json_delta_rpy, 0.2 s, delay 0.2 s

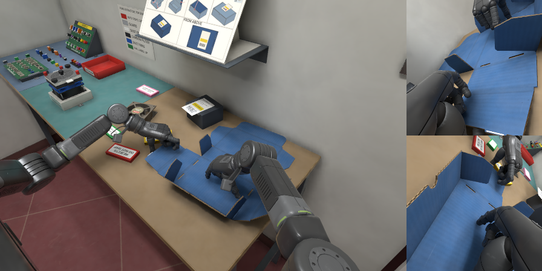R 543 -27 12, 7 1 -100, 6 100 2, 73, tips 15 -15 122, 15 104 124, 6 44 74, -10 40 66, -22 39 60. L 555 223 5, 16 -21 -96, -56 79 -27, 30, tips 15 -16 107, 16 -78 108, 6 -43 75, -10 -41 66, -22 -39 59. Base. Camera 121 -313 643, 59 49 -64, 62 -79 -3

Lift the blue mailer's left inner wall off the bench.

{"right": {"grip": 0.61}, "left": {"position": {"x": 0.3, "y": -9.1, "z": 18.0}, "rotation": {"roll": -1.5, "pitch": -1.0, "yaw": 0.2}}, "base": {"forward": 0.0, "left": 0.2, "turn_left": 0.0}}
